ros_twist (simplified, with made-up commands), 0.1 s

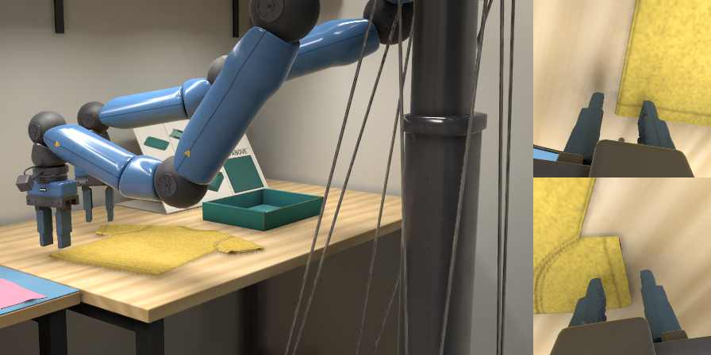R 662 59 37, -1 -1 -100, 80 60 -2, 37. L 585 263 33, -3 0 -100, -100 -7 3, 37. Base. Camera -564 1299 414, 52 -84 -17, -85 -53 0

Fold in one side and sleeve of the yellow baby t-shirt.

right_twist: {linear: {x: -0.001, y: -0.002, z: -0.004}, angular: {x: 0.00, y: 0.00, z: 0.00}}
right_gripper: {position: 0.037}
left_twist: {linear: {x: 0.000, y: 0.000, z: 0.000}, angular: {x: 0.00, y: 0.00, z: 0.00}}
left_gripper: {position: 0.037}
cmd_vel: {linear: {x: 0.000, y: 0.000}, angular: {z: 0.00}}
